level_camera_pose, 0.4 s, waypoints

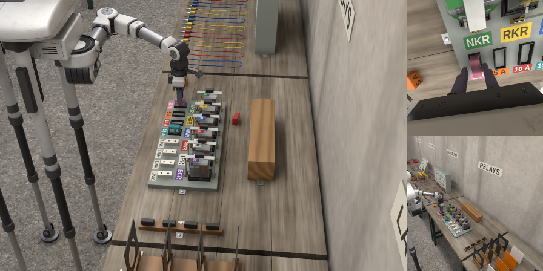R -110 1252 1791, -2 100 0, -7 0 -100, 34. Base. Camera 1312, -1 63 78, 100 1 0
R472813698498600500493500400034 B500500500

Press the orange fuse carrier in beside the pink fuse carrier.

R472807707498600500517500401063
